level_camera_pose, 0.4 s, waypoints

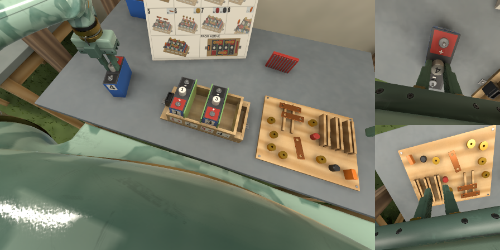R 450 326 113, 0 100 0, -95 0 31, 22. L -269 406 393, 0 100 0, 100 0 -5, 23. Base. Head 19 68. Camera 498, 0 92 38, 100 0 0
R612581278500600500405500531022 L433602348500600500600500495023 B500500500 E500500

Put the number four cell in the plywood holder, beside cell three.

L433599348500600500600500495000
